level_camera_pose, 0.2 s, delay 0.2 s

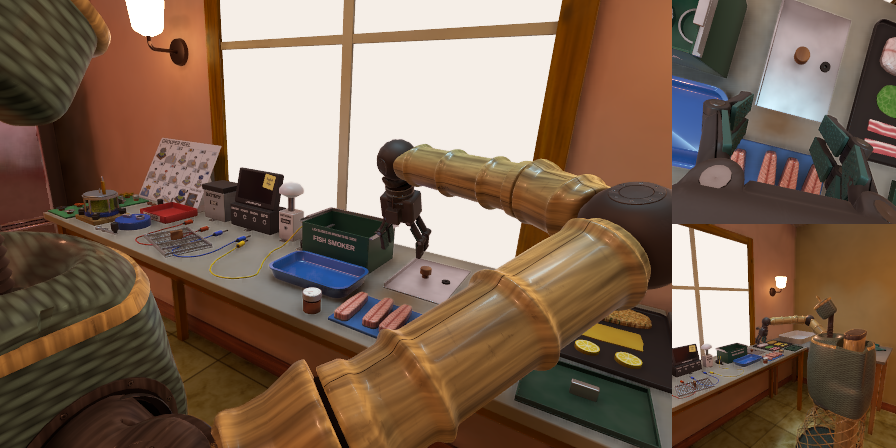R 180 342 920, 19 94 30, 83 1 -56, 80. Camera 1335, 1 31 95, 100 -3 0
R545586480519594530583501444080

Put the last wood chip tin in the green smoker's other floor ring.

R557595458519594529583500444080
